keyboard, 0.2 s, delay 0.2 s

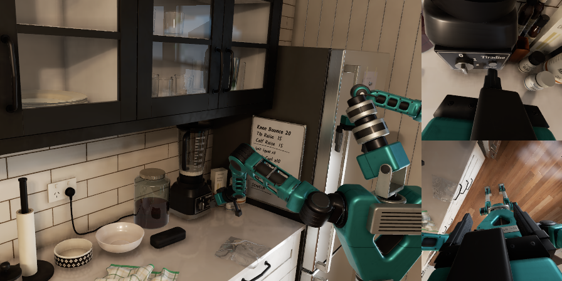R 544 341 1342, 0 100 0, 100 0 9, 94. L 52 713 1611, -50 62 60, 77 0 64, 0. Camera 781, 1 25 97, 100 -6 0

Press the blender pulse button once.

-
